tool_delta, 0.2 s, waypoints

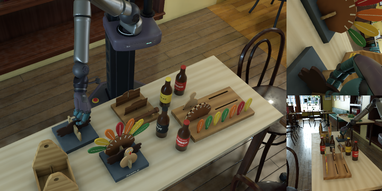R -232 1309 1054, -40 87 -29, 56 -1 -83, 8, tips 15 35 125, 24 58 125, 7 58 125, -10 43 56, -22 42 51. Base. Camera 1401, 4 73 68, 100 -5 0

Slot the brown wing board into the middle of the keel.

R489504460499500499513t500493500i500507500m500507500r500499503l500499503 B500500500
